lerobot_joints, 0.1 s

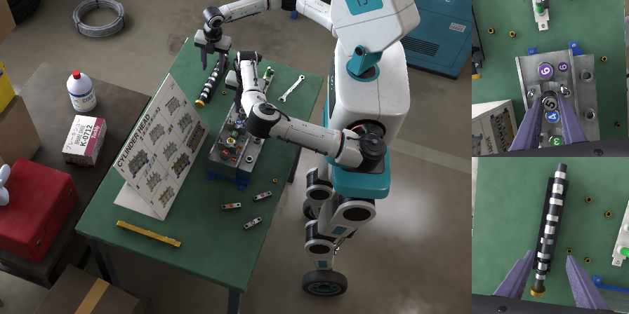R joints 81 45 -83 75 -96 89 -47, 550 -311 922, 0 0 -100, -98 22 0, 56. L joints 99 -5 -104 79 102 -78 -24, 416 -94 952, 0 0 -100, -97 26 0, 26. Torso joints 402. Base. Camera 401 1168 2517, 1 -56 -83, -100 -8 4
{"right_j1.pos": 80.8, "right_j2.pos": 44.6, "right_j3.pos": -83.2, "right_j4.pos": 75.2, "right_j5.pos": -96.3, "right_j6.pos": 88.8, "right_j7.pos": -47.2, "right_grip.pos": 44, "left_j1.pos": 99.1, "left_j2.pos": -5.2, "left_j3.pos": -103.7, "left_j4.pos": 78.7, "left_j5.pos": 102.1, "left_j6.pos": -77.8, "left_j7.pos": -23.6, "left_grip.pos": 20, "t1.pos": 401.7, "forward.pos": 0.0, "left.pos": 0.0, "turn_left.pos": 0.0}

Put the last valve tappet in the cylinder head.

{"right_j1.pos": 80.8, "right_j2.pos": 44.6, "right_j3.pos": -83.2, "right_j4.pos": 75.3, "right_j5.pos": -96.3, "right_j6.pos": 88.8, "right_j7.pos": -47.2, "right_grip.pos": 44, "left_j1.pos": 98.3, "left_j2.pos": -5.2, "left_j3.pos": -104.2, "left_j4.pos": 78.7, "left_j5.pos": 101.4, "left_j6.pos": -77.2, "left_j7.pos": -23.4, "left_grip.pos": 0, "t1.pos": 401.7, "forward.pos": 0.0, "left.pos": 0.0, "turn_left.pos": 0.0}
